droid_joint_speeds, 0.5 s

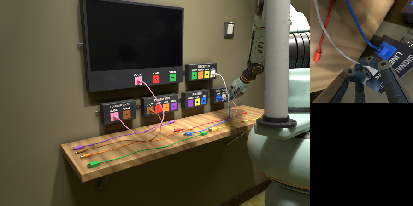R joints 44 47 99 -93 -27 59, 513 -361 885, 59 0 -81, 81 -1 59, 13, tips 0 28 102, 8 -1 142, -8 -2 140. Torso joints 312. Base. Camera -368 763 1171, 81 -54 -22, -56 -83 -1

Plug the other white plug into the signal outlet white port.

[0.00, -0.03, 0.00, -0.05, 0.00, 0.06, 0.89, 0.000, 0.000, 0.000, 0.000, 0.000, 0.000, 0.000, 0.000, 0.000, 0.000, 0.000, 0.000, 0.000]
